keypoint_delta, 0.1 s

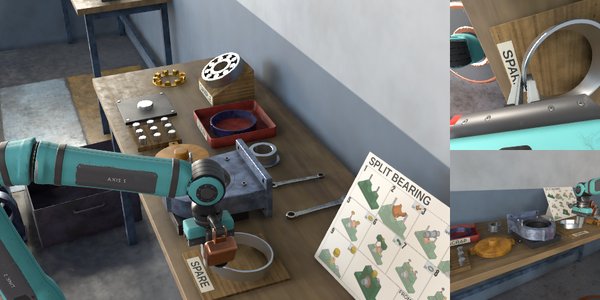R -81 1003 1200, -1 100 0, 94 1 33, 9. Camera 1054, -2 50 86, 100 5 0

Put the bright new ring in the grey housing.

R501445500510500504493500498
